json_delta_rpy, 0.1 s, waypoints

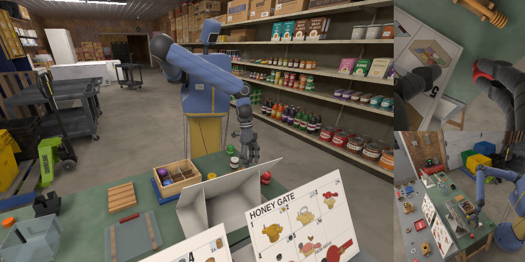R 763 209 932, 27 15 -95, -77 62 -12, 51, tips 0 -37 177, 15 36 178, -15 36 178. Base. Camera 1524 -39 1485, -90 -3 -44, -2 100 -2

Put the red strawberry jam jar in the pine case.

{"arm": {"position": {"x": -0.7, "y": 73.3, "z": -20.8}, "rotation": {"roll": 8.6, "pitch": -5.8, "yaw": -1.3}, "thumb": {"thumb_x": 0.0, "thumb_y": -0.5, "thumb_z": 0.0}, "index": {"index_x": 0.0, "index_y": 0.2, "index_z": 0.0}, "middle": {"middle_x": 0.0, "middle_y": 0.2, "middle_z": 0.0}}, "base": {"forward": -0.4, "left": 0.6, "turn_left": 0.0}}
